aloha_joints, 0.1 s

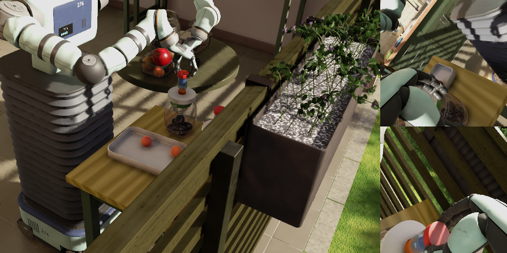R joints 79 15 -54 91 74 -112 98, 500 99 247, 3 0 -100, 96 29 2, 33, tips 13 13 104, 18 59 105, 4 59 105. L joints 113 71 -126 102 -37 57 70, 433 216 205, 0 0 -100, 23 97 0, 50, tips 12 -8 105, 18 -70 105, 4 -71 106. Torso joints 270. Base. Camera 1127 -1040 939, -37 73 -58, 86 50 8
[1.967, 1.243, -2.202, 1.780, -0.653, 0.989, 1.213, 0.62, 0.012, -0.008, 0.105, 0.018, -0.070, 0.105, 0.004, -0.071, 0.106, 1.382, 0.255, -0.949, 1.590, 1.289, -1.953, 1.711, 0.41, 0.013, 0.013, 0.104, 0.018, 0.059, 0.105, 0.004, 0.059, 0.105, 0.270, 0.000, 0.000, 0.000]

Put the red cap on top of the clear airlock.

[1.970, 1.244, -2.202, 1.782, -0.653, 0.988, 1.215, 0.62, 0.012, -0.008, 0.105, 0.018, -0.070, 0.106, 0.004, -0.071, 0.106, 1.387, 0.256, -0.945, 1.586, 1.300, -1.957, 1.709, 0.23, 0.014, 0.034, 0.100, 0.017, 0.046, 0.102, 0.004, 0.051, 0.103, 0.270, 0.000, 0.000, 0.000]
